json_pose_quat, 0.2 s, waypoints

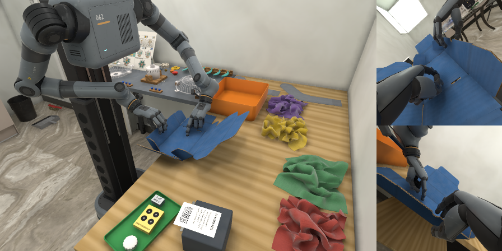R 278 -6 51, 39 -1 -92, 92 0 39, 30, tips 16 23 123, 26 70 125, 6 70 125, -15 70 121. L 395 121 1, 0 -16 -99, -4 99 -16, 0, tips 35 -77 95, 30 -110 121, 6 -40 65, -13 -38 59. Base. Camera 828 -689 639, -42 72 -55, 88 48 -4
{"right": {"position": [0.278, -0.006, 0.051], "rotation": [0.141, 0.693, 0.693, 0.137], "gripper": 0.030, "thumb": [0.016, 0.023, 0.123], "index": [0.026, 0.070, 0.125], "middle": [0.006, 0.070, 0.125], "ring": [-0.015, 0.070, 0.121]}, "left": {"position": [0.395, 0.121, 0.001], "rotation": [0.000, 0.018, -0.997, 0.081], "gripper": 0.000, "thumb": [0.035, -0.077, 0.095], "index": [0.030, -0.110, 0.121], "middle": [0.006, -0.040, 0.065], "ring": [-0.013, -0.038, 0.059]}, "base": [0.000, 0.000, 0.000]}

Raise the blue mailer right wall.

{"right": {"position": [0.283, -0.006, 0.042], "rotation": [0.144, 0.693, 0.693, 0.140], "gripper": 0.022, "thumb": [0.016, 0.027, 0.123], "index": [0.025, 0.064, 0.125], "middle": [0.006, 0.065, 0.125], "ring": [-0.015, 0.065, 0.121]}, "left": {"position": [0.394, 0.126, -0.009], "rotation": [0.001, 0.018, -0.998, 0.059], "index": [0.028, -0.094, 0.125], "middle": [0.006, -0.040, 0.064], "ring": [-0.013, -0.037, 0.059]}}
